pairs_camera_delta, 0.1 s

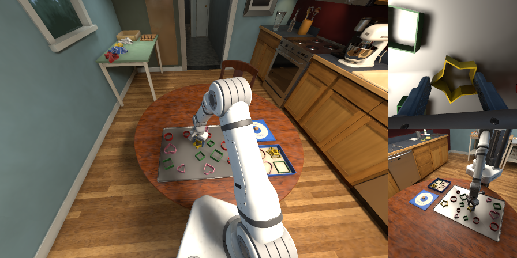R 33 97 893, 0 66 75, -84 -41 36, 59. Base. Camera 1517, 0 -66 -75

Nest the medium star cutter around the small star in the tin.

position x=+0 y=-4 z=-4 grip=-4 | base forward=+0 left=+0 turn_left=+0.0
